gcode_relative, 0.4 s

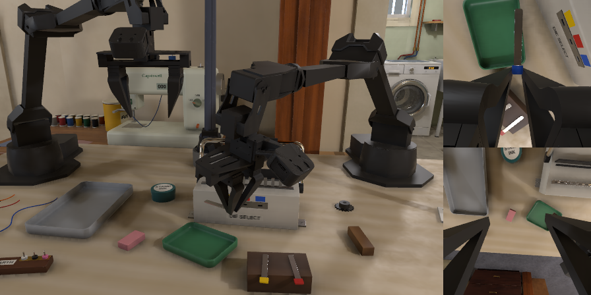R 342 -85 224, -3 -1 -100, 1 100 -1, 66. L 433 64 84, -15 -9 -98, -72 70 5, 11. Camera 955 60 349, -95 -3 -30, -3 100 -1

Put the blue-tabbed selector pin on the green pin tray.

T2 G91 G1 X-1.3 Y-24.1 Z5.4 A1.0 B-3.3 C28.3 S0.9
